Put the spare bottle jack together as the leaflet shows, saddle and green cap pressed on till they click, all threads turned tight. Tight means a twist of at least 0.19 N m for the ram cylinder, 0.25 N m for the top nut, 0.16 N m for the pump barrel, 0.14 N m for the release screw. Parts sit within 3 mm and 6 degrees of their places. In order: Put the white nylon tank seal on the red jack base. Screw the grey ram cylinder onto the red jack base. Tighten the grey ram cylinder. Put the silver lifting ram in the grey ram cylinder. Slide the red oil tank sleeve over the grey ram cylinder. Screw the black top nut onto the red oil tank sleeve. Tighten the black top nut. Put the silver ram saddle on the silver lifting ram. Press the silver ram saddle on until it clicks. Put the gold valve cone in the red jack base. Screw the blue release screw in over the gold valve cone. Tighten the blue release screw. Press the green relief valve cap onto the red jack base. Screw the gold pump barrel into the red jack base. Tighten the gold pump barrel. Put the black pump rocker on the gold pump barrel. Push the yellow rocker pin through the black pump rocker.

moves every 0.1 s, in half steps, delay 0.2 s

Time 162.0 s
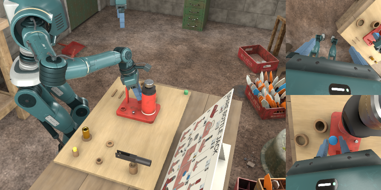C538 R496695492532595503501502400034e426628440 L474641567500600499517499401110e439588634

R500500500500506500500
R500500500500534500500
R500500500499566502500
R500500500499592502500
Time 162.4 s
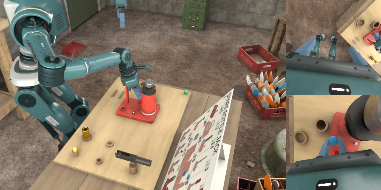C538 R496695492532595504504503400026e426628440 L474641567500600499517499401110e439588634

R500500500500604500500e554500533
R500500500500610500500
R500500500500612500500
R500500500500610500500
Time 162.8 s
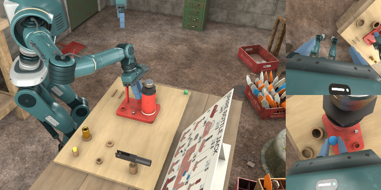C538 R496695492527595485445502417026e434629445 L474641567500600499517499401110e439588634

R500500500500612500500
R500500500500610500500e536506535
R500500500500608500500
R502500501501588498500
